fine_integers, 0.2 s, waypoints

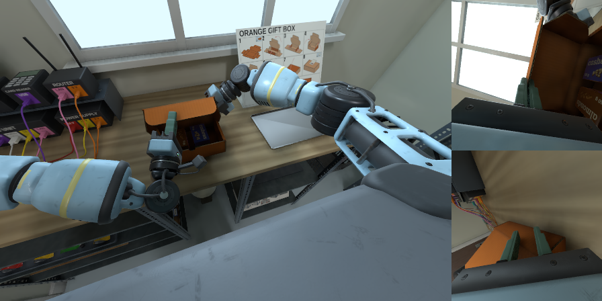R 659 -79 49, 2 77 -63, 0 -63 -77, 30. L 534 15 174, 92 -29 26, 27 0 -96, 2. Base. Head -18 53. Camera 186 -23 448, 57 -19 -80, -31 -95 0
65880,-7856,4855,-22567,120,-178,2989,53445,1505,17415,-8209,12199,-15088,204,0,0,0,-3145,9247

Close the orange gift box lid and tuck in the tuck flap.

65742,-7811,4851,-22566,121,-176,2989,53319,1479,17869,-9386,13163,-14628,3405,13,0,0,-3128,9248
